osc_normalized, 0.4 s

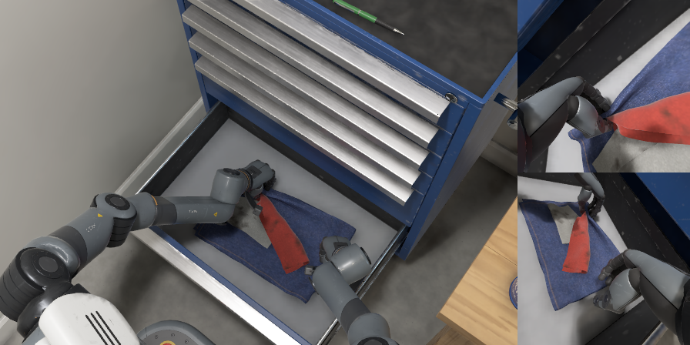R 548 -55 256, -27 -6 -96, 74 63 -25, 30, tips 16 24 123, 26 70 125, 6 70 125, -15 71 121. L 627 221 193, -3 1 -100, -100 -2 3, 16, tips 17 -29 124, 25 -62 125, 6 -62 125, -14 -61 121. Base. Camera 145 -284 1879, 28 30 -91, 63 -77 -6

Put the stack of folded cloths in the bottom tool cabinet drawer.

[0.000, 0.000, 0.000, 0.000, 0.000, 0.000, 0.37, 0.000, 0.000, 0.000, 0.000, 0.000, 0.000, 0.000, 0.000, 0.000, 0.000, 0.000, 0.000, -0.022, 0.002, 0.006, 0.000, 0.000, 0.000, 0.87, 0.004, -0.036, -0.006, -0.002, 0.020, -0.004, 0.000, 0.014, -0.002, 0.001, 0.018, 0.000, 0.000, 0.000, 0.000]
